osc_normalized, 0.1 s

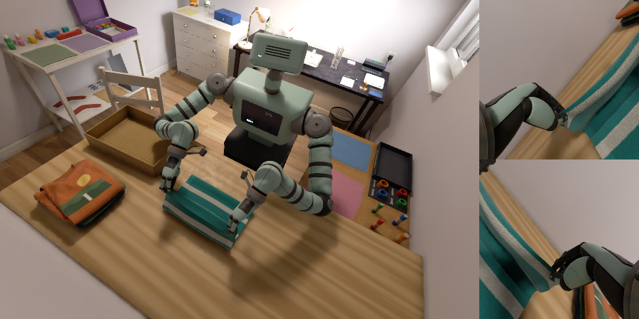R 567 -121 114, 26 3 -96, 95 13 27, 0, tips 14 36 102, 19 48 105, 3 49 105. L 575 136 116, 26 -3 -97, -96 13 -26, 0, tips 12 -36 102, 14 -50 105, 3 -46 103. Base. Camera 874 227 794, -62 -23 -75, -48 87 12

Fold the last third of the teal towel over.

[-0.060, 0.002, -0.014, 0.000, -0.027, 0.000, 1.00, 0.000, 0.000, 0.000, 0.000, 0.000, 0.000, 0.000, 0.000, 0.000, -0.060, 0.001, -0.014, -0.008, -0.040, 0.000, 1.00, 0.000, 0.000, 0.000, 0.000, 0.000, 0.000, 0.000, 0.000, 0.000, 0.000, 0.000, 0.000]
